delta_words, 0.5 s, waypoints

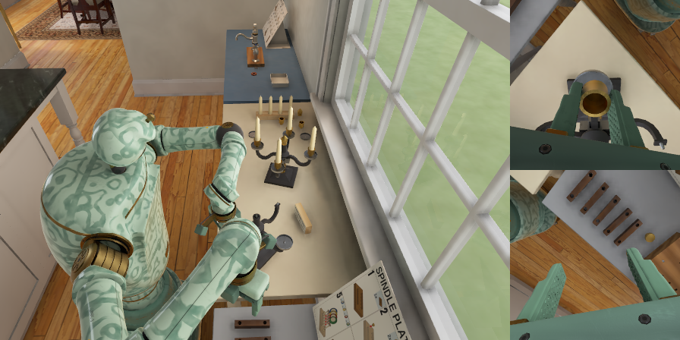R -30 685 329, 0 100 0, 86 0 -51, 69. L -81 824 588, 2 100 2, -57 -1 82, 29. Base. Camera 1023, 0 68 74, 100 0 0

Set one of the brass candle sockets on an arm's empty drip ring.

R right 0 L right 10 down 6 away 7 close 29 B500500500
